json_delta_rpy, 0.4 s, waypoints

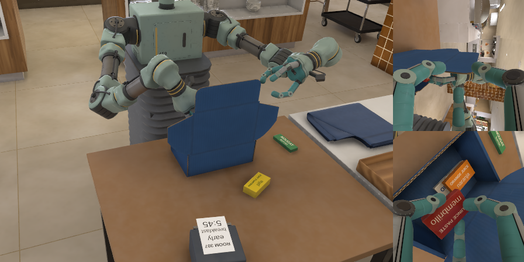R 558 -42 142, 12 57 -81, 90 27 33, 36, tips 0 -30 147, 14 8 142, -27 18 147. L 651 132 304, 17 -95 -26, 49 -14 86, 45, tips 0 31 147, 26 -15 146, -27 -15 147. Base. Camera 1517 -486 815, -76 33 -56, 37 93 4

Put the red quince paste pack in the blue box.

{"right": {"position": {"x": 12.9, "y": 84.0, "z": -44.7}, "rotation": {"roll": 0.0, "pitch": 2.2, "yaw": 7.3}, "grip": 0.15, "thumb": {"thumb_x": 0.0, "thumb_y": 11.3, "thumb_z": -3.5}, "index": {"index_x": -0.1, "index_y": -0.1, "index_z": 0.0}, "middle": {"middle_x": 11.0, "middle_y": -14.3, "middle_z": -5.2}}, "left": {"position": {"x": 0.3, "y": 1.2, "z": -0.1}, "grip": 0.31, "thumb": {"thumb_x": 0.0, "thumb_y": 0.4, "thumb_z": -0.2}, "index": {"index_x": 0.4, "index_y": -0.1, "index_z": 0.1}, "middle": {"middle_x": 0.3, "middle_y": 0.3, "middle_z": -0.6}}, "base": {"forward": 0.1, "left": 0.3, "turn_left": 0.0}}
